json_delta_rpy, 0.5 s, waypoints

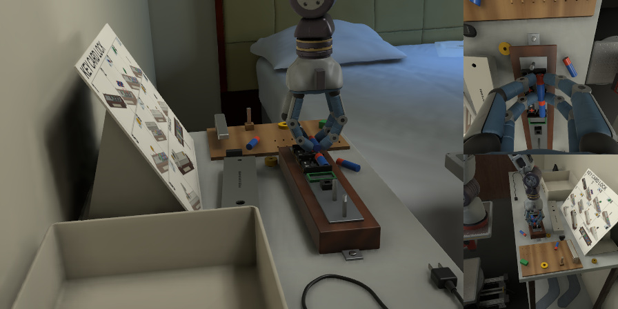R 647 -120 868, 0 0 -100, -100 1 0, 9, tips 18 -13 146, 18 11 145, -18 12 145, -18 -13 145. Camera 855 799 1205, -6 -93 -36, -99 9 -5

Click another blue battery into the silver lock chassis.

{"arm": {"position": {"x": 0.0, "y": 0.0, "z": -8.0}, "rotation": {"roll": 0.0, "pitch": 0.0, "yaw": -0.2}, "grip": 0.00, "thumb": {"thumb_x": 0.0, "thumb_y": 7.7, "thumb_z": -3.1}, "index": {"index_x": 0.0, "index_y": -10.4, "index_z": -4.6}, "middle": {"middle_x": 0.0, "middle_y": -10.4, "middle_z": -4.2}, "ring": {"ring_x": 0.0, "ring_y": 10.6, "ring_z": -4.5}}}
